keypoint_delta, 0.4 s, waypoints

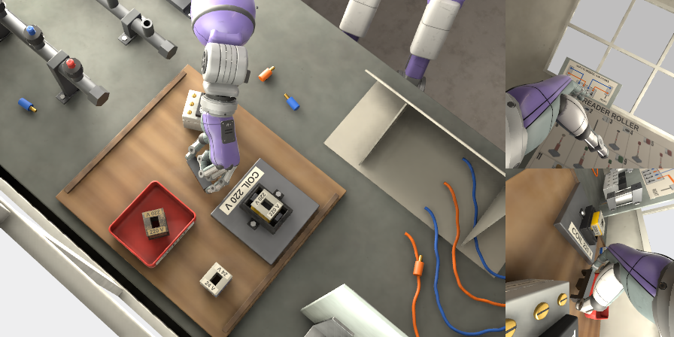R -43 1079 335, -54 78 -32, 51 0 -86, 39, tips 16 9 125, 16 83 126, 6 43 65, -10 41 57. L 596 853 356, -95 30 -7, 5 37 93, 96, tips 15 12 123, 21 -106 124, 4 -106 125, -13 -107 122. Base. Camera 1125, 5 95 30, 100 -5 0

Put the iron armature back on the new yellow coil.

R521440492511499477501499506t501530495i502471494m500501498r500500500 L500500500
